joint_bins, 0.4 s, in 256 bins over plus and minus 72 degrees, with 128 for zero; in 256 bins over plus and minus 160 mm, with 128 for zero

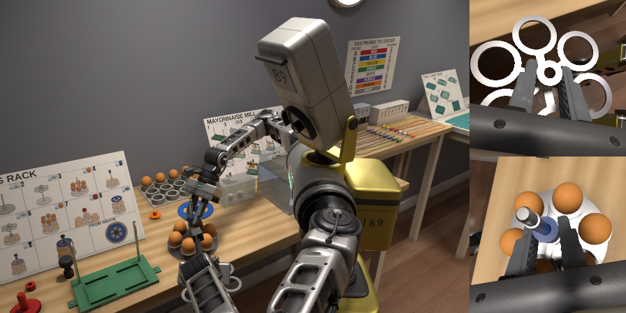R joints 78 73 -92 129 -101 44 -1, 391 -162 977, 32 52 -79, 85 -52 0, 23. L joints 91 68 -110 135 -78 35 -36, 304 92 988, 3 -72 -70, -100 -3 0, 23. Torso joints 458. Base. Camera 198 770 1617, 6 -91 -41, -100 -7 0

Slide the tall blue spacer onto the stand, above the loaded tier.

129 127 120 126 123 122 129 1 128 128 128 128 128 128 128 0 128 128 128 128
